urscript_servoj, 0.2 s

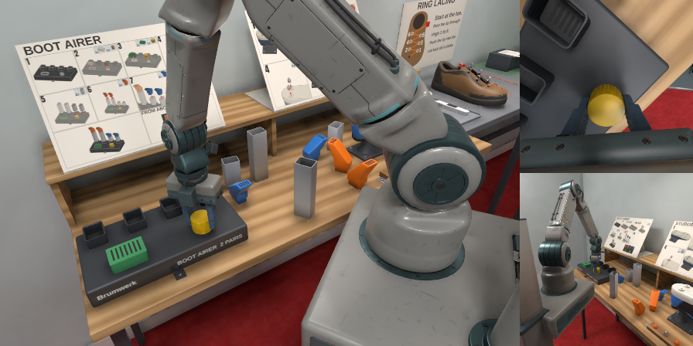R joints -19 38 -18 120 30 26 56, 499 42 76, -1 1 -100, -98 -19 1, 46. Torso joints 577. Base. Camera 80 495 603, 41 -72 -56, -88 -46 -5
servoj([-0.3229, 0.6675, -0.3210, 2.0985, 0.5177, 0.4490, 0.9733])
rq_move(148)
set_torso([0.577])
set_base([0.000, 0.000, 0.0000])

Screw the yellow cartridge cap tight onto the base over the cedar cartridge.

servoj([-0.4230, 0.6921, -0.4377, 2.0974, 0.6530, 0.4826, 1.3100])
rq_move(167)
set_base([0.000, 0.000, -0.0001])
